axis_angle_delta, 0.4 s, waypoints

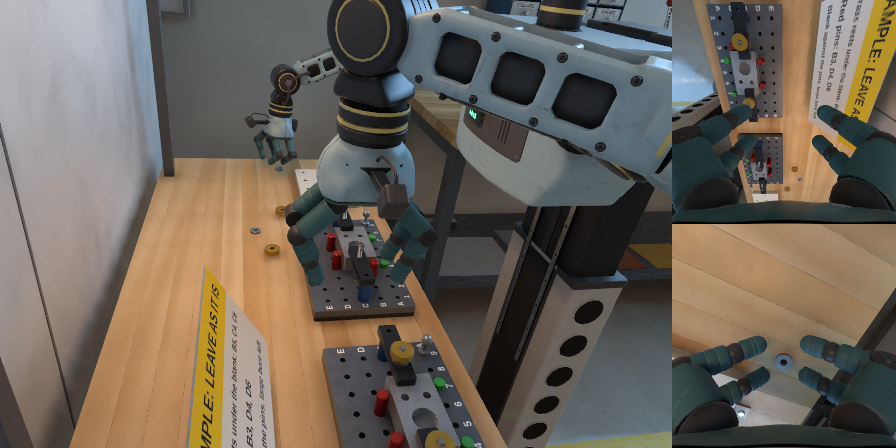R 425 -494 18, 13 6 -99, 40 -91 0, 28, tips 19 -22 109, 19 22 109, -19 22 109, -19 -22 109. L 403 299 251, 0 0 -100, 100 -1 0, 64, tips 19 40 124, 19 -39 124, -19 -40 124, -19 40 124. Base. Camera 513 667 516, -20 -84 -50, -98 18 9

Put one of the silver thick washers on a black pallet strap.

right position: -0.1 0.0 -2.0; gripper: 2.8; thumb: 0.0 0.0 0.0; index: 0.0 0.0 0.0; middle: 0.0 0.0 0.0; ring: 0.0 0.0 0.0
left position: 0.0 0.0 0.0; gripper: 6.4; thumb: 0.0 0.0 0.0; index: 0.0 0.0 0.0; middle: 0.0 0.0 0.0; ring: 0.0 0.0 0.0
base: 0.0 0.0 0.0
